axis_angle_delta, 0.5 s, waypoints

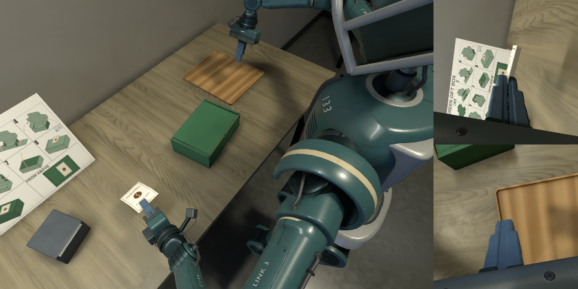R 546 -266 189, 0 37 -93, 100 0 0, 0. L 423 395 148, 95 -24 -21, -21 2 -98, 0. Base. Camera 68 506 863, 36 -46 -81, -80 -59 -2

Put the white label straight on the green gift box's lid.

right position: 0.0 0.0 0.0
left position: -5.4 -12.9 -1.6; rotation: 0.02 0.00 -1.00 12.8; gripper: 0.0
base: 0.0 0.0 0.0
